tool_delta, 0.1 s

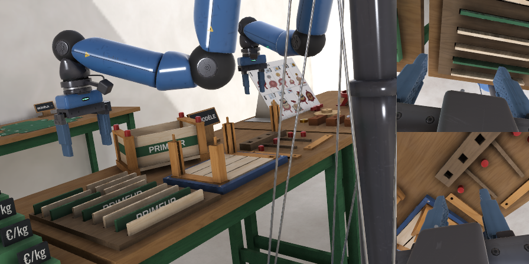R 182 187 1623, -1 100 0, 98 1 18, 46. L -281 193 1001, 0 100 0, 69 0 73, 94. Base. Camera 383, -2 19 98, 99 13 0

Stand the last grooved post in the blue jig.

R535540514499500470500 L500500500 B500500500
